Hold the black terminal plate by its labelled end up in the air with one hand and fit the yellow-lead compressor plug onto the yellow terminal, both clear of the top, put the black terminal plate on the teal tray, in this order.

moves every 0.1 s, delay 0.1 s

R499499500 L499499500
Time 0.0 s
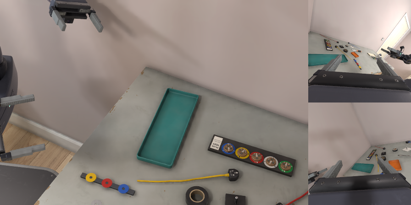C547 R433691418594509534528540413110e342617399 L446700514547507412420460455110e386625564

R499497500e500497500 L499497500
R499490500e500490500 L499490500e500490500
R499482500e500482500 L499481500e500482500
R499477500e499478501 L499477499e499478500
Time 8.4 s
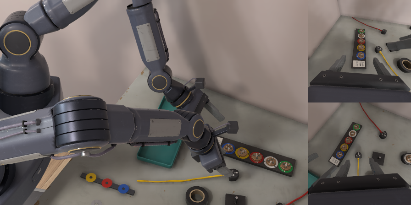C547 R548749428550586511515504401060e465650381 L544753460572562469461500408085e480647510

R508509504 L500502499
hold
hold
R499499499500500500500
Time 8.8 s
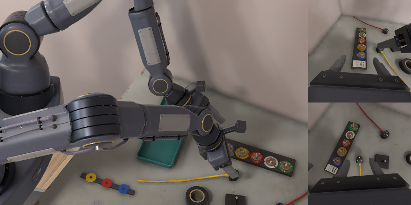C547 R552753430550586504508500400060e469658390 L545755460572562469461500408085e482650509

hold
L499499499
hold
L500499499
hold
L499499499
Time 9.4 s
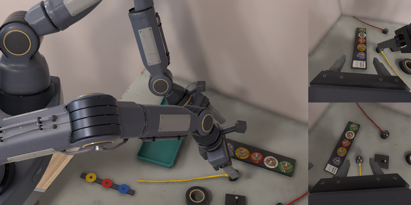C547 R552753430550587504508500400060e469659390 L545755460572562469461500408085e482650509

hold
R500505500500501500492 L502503498499500496496e505509498
R502517501 L509512495497500491500
R503525502500501500487 L513520493496500490490
R503525501 L512522494497500492500e512544512
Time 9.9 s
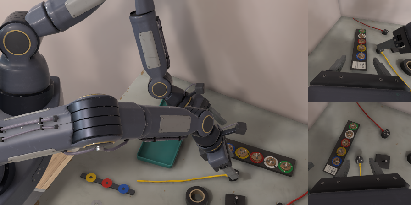C547 R552756431550587504507500400060e470661391 L547757459576557468461500408085e484654509

R502518500 L508518496498500495496e507535513
R500512500 L503513498
R500507500 L501508499
hold
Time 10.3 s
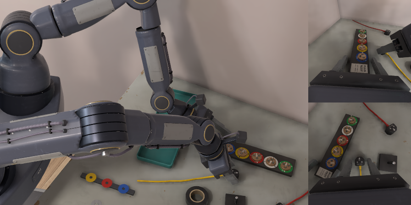C547 R554765431550587503507500400047e472667393 L551765457580550467462500408074e487668512

hold
hold
R499498499500500500460 L499499499500500500460
R499499499500500500460 L499499499500500500460
R499499500500500500460 L499499499500500500460
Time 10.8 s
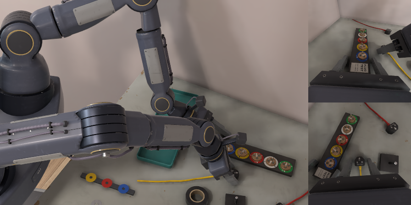C547 R554766431550587503507500400047e472668393 L551766457580550467462500408074e488669512

hold
L499499499500500500460
R498499499500500500465 L499499499500500500460
L499499499500500500490
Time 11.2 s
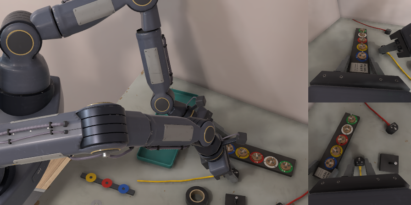C547 R554766431550587503507500400030e472669393 L551766457580550467462500408060e488669512

L499499499500500500490
R499497500 L499497499500500500490
R499493500 L499494499
R499487500 L499487500
R499480499 L499479500
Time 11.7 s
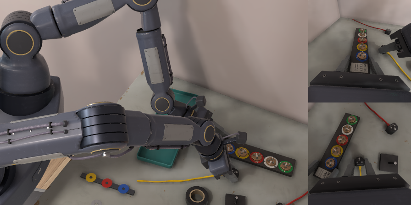C547 R554765431550587503507500400029e472668393 L551765457580551467462500408060e487668512

R498475499 L500472500
R499470499 L499468499
R499474500 L499472499
R498486500 L499484499
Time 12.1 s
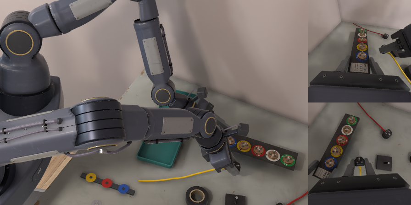C547 R554755431550587503507500400029e470662391 L551756457579551467462500408060e485659513

hold
R499500499
L500498499500500498500
hold
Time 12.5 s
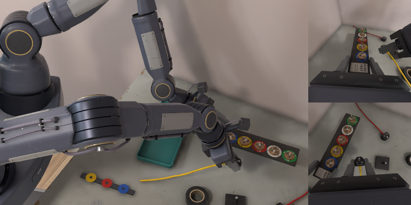C547 R554752431550587503507500400029e470660391 L551753457579551467462500408060e484656513

hold
L499498500
L499498500499500498500
R498498499
hold
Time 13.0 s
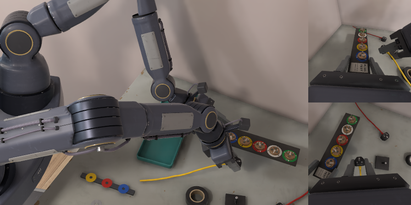C547 R554752431550587503507500400029e470660391 L551752457580550467462500408060e484657513

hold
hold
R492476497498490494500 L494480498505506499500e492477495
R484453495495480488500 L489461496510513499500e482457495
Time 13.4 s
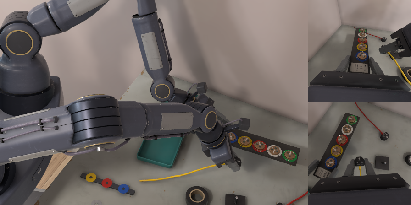C547 R554752431550587503507500400029e470660390 L551752457580550467462500408060e484657513

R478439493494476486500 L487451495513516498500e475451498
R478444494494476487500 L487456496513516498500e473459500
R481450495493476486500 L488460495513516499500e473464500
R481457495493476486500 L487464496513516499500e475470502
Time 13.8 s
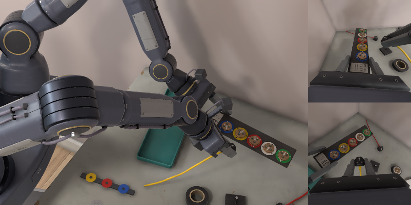C547 R546731429562577514536488407029e459639383 L547736455572556460443515419060e474639512

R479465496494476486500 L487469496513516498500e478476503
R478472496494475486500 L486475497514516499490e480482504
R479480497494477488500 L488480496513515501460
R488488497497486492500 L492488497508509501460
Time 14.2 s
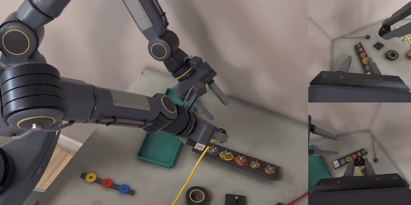C547 R538715428569566530561470427029e448628374 L541723454563564456427530439050e464627513

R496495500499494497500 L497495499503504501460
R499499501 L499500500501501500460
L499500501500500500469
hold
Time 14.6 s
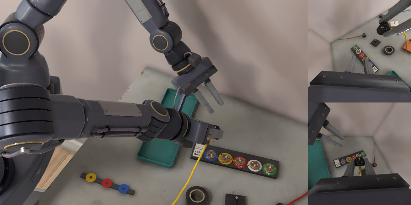C547 R535713427569562537568463436029e446628367 L540720454558568455421534448017e461625514

hold
L495512498494491504540
L491525498488483507540
L489531497486478508540
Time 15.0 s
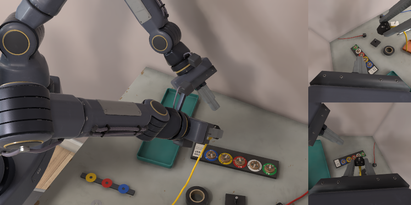C547 R535712427569562537568463436029e446628367 L539722453559568456423530444000e462625513

L489531498486476508540
L489533498489476508540
L488540500492475508540
L488548500495476507540e526524460
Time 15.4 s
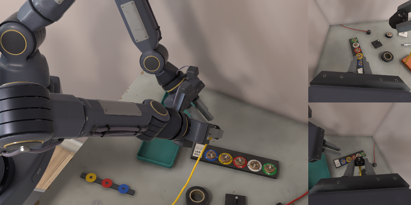C547 R535712427569562537568463436029e446628367 L535736452564567463444508417022e469630504

L488553501498477507540
L492534501500486504534
L496513501
L499500501500499500500
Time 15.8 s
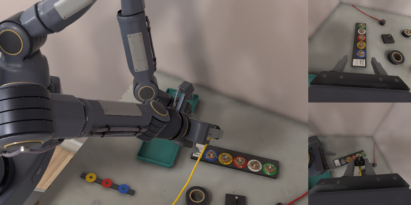C547 R535713427569562537568463436029e446628367 L531755452566572480470500404080e479640490

L499499500
hold
L501501499500501499496
L508508497498500494500
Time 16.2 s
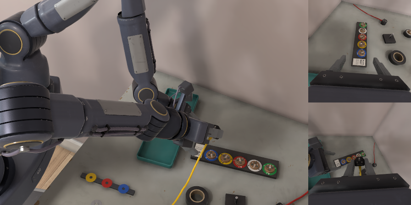C547 R535712427569562537568463436029e446628367 L531755453567572480471500404085e479640490

L514516495496500489490
L515521495497500490500e520539508
L512520496498500494495
L507515497499500497500
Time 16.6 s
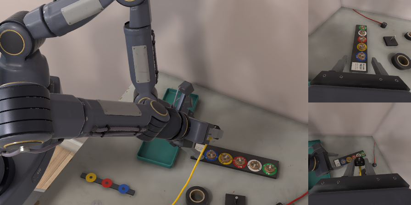C547 R535713427569562537568463436029e446628367 L536761451574564478471500404075e485651492

L502510498e506516505
L500505500
hold
hold
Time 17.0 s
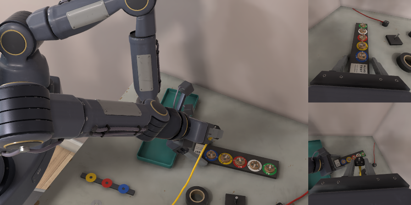C547 R535712427569562537568463436029e446628367 L538766450575562477471500404074e488658494

L499499500500500500460
L499499500500500500460
L499499500500500500460
L499499500500500500460
L499499500500500500460
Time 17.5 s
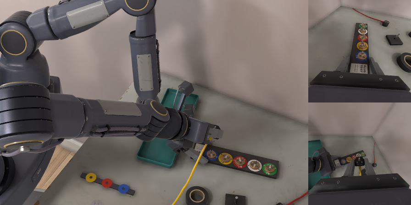C547 R535712427569562537568463436029e446628367 L538766450575562477471500404060e488658494

L499499500500500500490
L499499500500500500490
L499495499500500500490
L499491499
L499483500
L500476500
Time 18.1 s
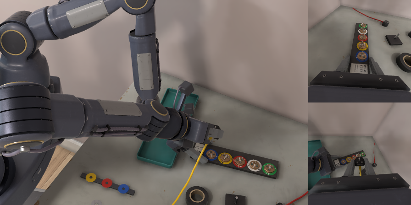C547 R535712427569562537568463436029e446628367 L538765450575563478471500404060e487656494

L500469500
L499468499
L499478500
L500492500500500498500
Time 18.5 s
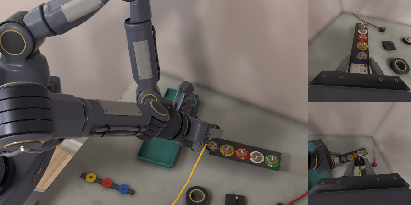C547 R535712427569562537568463436029e446628367 L538754450575563478471500404060e483647495

L500498501
hold
R497498500500498499500 L498494500500501498500
R491490499498492495500 L496474499507509499500e484474497
